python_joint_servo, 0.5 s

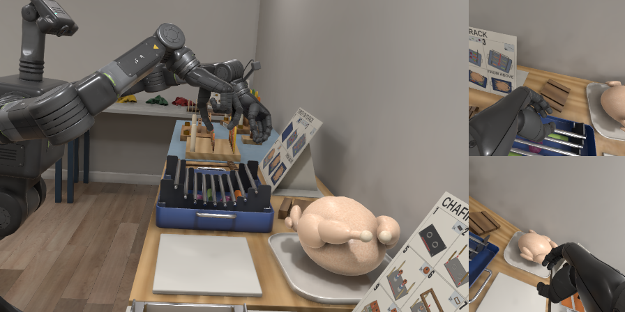R joints 111 54 -73 100 67 -91 47, 544 -295 1169, 16 -7 -98, 98 -12 17, 32, tips 15 23 124, 23 71 125, 7 70 126, -10 40 66, -21 39 60. L joints 112 15 -97 56 95 -64 88, 681 25 1095, 3 -63 -78, -83 -46 33, 16, tips 16 -32 125, 21 -62 126, 4 -62 126, -13 -63 122, -28 -65 109. Torso joints 254. Base. Camera 488 -1456 1349, 8 97 -21, 99 -6 8
right.servo_j([1.938, 0.944, -1.267, 1.751, 1.162, -1.595, 0.825])
right.gripper.move(0.032)
right.move_thumb(0.015, 0.023, 0.124)
right.move_index(0.023, 0.071, 0.125)
right.move_middle(0.007, 0.070, 0.126)
right.move_ring(-0.010, 0.040, 0.066)
right.move_little(-0.021, 0.039, 0.060)
left.servo_j([1.960, 0.268, -1.701, 0.979, 1.658, -1.122, 1.540])
left.gripper.move(0.016)
left.move_thumb(0.016, -0.032, 0.125)
left.move_index(0.021, -0.062, 0.126)
left.move_middle(0.004, -0.062, 0.126)
left.move_ring(-0.013, -0.063, 0.122)
left.move_little(-0.028, -0.065, 0.109)
torso.move(0.254)
base.move(0.000, 0.000, 0.000)

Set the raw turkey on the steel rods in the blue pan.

right.servo_j([1.920, 0.850, -1.313, 1.667, 1.000, -1.619, 0.973])
right.move_thumb(0.015, 0.024, 0.124)
right.move_little(-0.021, 0.040, 0.060)
left.servo_j([1.920, 0.291, -1.617, 0.934, 1.753, -1.128, 1.770])
left.gripper.move(0.015)
left.move_thumb(0.016, -0.031, 0.125)
